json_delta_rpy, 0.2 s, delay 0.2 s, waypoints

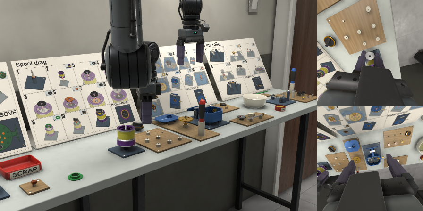R 379 -320 1033, 0 0 -100, 0 -100 0, 94. L 246 13 896, 0 0 -100, -85 52 0, 27. Camera -637 734 1254, 72 -64 -27, -66 -75 0

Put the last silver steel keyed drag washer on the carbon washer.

{"right": {"position": {"x": 0.5, "y": 0.8, "z": 0.2}}, "left": {"position": {"x": 5.7, "y": 31.1, "z": 6.4}, "rotation": {"roll": 0.5, "pitch": -0.5, "yaw": 17.5}, "grip": 0.25}}
